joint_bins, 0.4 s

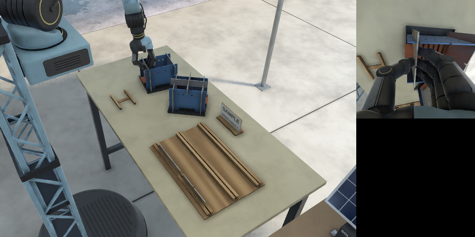R joints -36 66 -4 107 -29 2 76, 581 305 975, 13 -2 -99, 97 -21 13, 0, tips 0 -13 175, 30 7 177, 0 8 177, -30 7 178. Torso joints 898. Camera -106 -1020 1940, 41 61 -67, 83 -56 0

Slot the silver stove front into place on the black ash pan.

128 130 128 127 128 128 128 0 128 112 136 128 139 134 128 136 131 128 139 134 128
